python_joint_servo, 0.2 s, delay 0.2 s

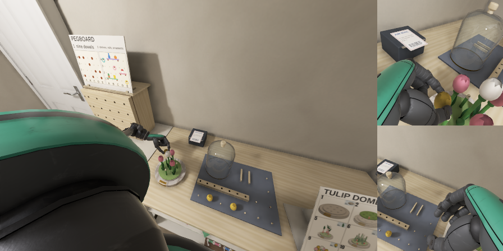R joints 54 65 -34 118 -87 74 -151, 421 -161 480, -18 38 -91, 91 42 -1, 30, tips 15 24 125, 21 69 126, 4 70 125, -12 70 122, -28 72 109. L joints 9 54 -7 37 123 -82 -53, 343 495 132, -13 -75 -65, -99 17 0, 10, tips 16 -30 124, 16 -65 125, 6 -45 62, -10 -43 56, -22 -42 51. Torso joints 425. Base. Head 42 38. Camera 67 58 717, 58 53 -62, 67 -74 0
right.servo_j([0.936, 1.132, -0.588, 2.061, -1.514, 1.285, -2.631])
right.gripper.move(0.030)
right.move_thumb(0.015, 0.024, 0.125)
right.move_index(0.021, 0.069, 0.126)
right.move_middle(0.004, 0.070, 0.125)
right.move_ring(-0.012, 0.070, 0.122)
right.move_little(-0.028, 0.072, 0.109)
left.servo_j([0.165, 0.938, -0.127, 0.641, 2.141, -1.438, -0.917])
left.gripper.move(0.010)
left.move_thumb(0.016, -0.030, 0.124)
left.move_index(0.016, -0.065, 0.125)
left.move_middle(0.006, -0.045, 0.062)
left.move_ring(-0.010, -0.043, 0.056)
left.move_little(-0.022, -0.042, 0.051)
torso.move(0.425)
base.move(0.000, 0.000, 0.000)
head.move(0.733, 0.665)

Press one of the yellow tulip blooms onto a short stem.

right.move_middle(0.004, 0.069, 0.125)
left.servo_j([0.062, 0.953, -0.084, 0.741, 2.176, -1.401, -0.895])
left.gripper.move(0.000)
left.move_thumb(0.016, -0.042, 0.121)
left.move_index(0.017, -0.055, 0.122)
left.move_middle(0.006, -0.044, 0.063)
left.move_little(-0.021, -0.042, 0.051)
